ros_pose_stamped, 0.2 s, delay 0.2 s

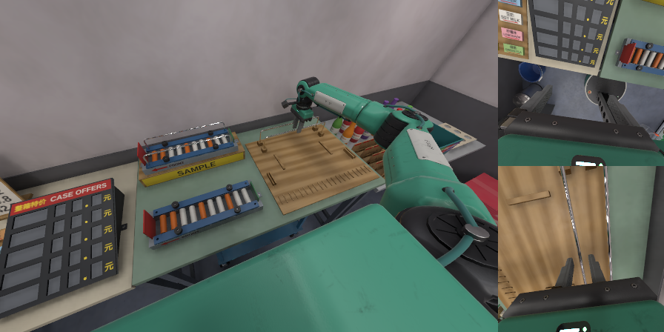R 677 -518 946, 0 0 -100, 100 -1 0, 29. L 352 412 1173, 0 0 -100, 0 -100 0, 110. Base. Head -22 50. Camera 126 -29 1475, 59 -24 -77, -37 -93 0
right_pose: {position: {x: 0.6775, y: -0.5183, z: 0.9456}, orientation: {x: -0.711, y: -0.703, z: 0.001, w: 0.001}}
right_gripper: {position: 0.0294}
left_pose: {position: {x: 0.3523, y: 0.4121, z: 1.1732}, orientation: {x: 1.000, y: 0.000, z: -0.001, w: 0.001}}
left_gripper: {position: 0.1100}
base: {forward: 0.0000, left: 0.0000, turn_left: 0.000}
head: {pan: -0.384, tilt: 0.871}

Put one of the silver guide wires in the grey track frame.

right_pose: {position: {x: 0.6771, y: -0.5181, z: 0.9400}, orientation: {x: -0.711, y: -0.703, z: 0.000, w: 0.001}}
left_pose: {position: {x: 0.3523, y: 0.4124, z: 1.1733}, orientation: {x: 1.000, y: 0.000, z: -0.001, w: 0.001}}
head: {pan: -0.383, tilt: 0.871}
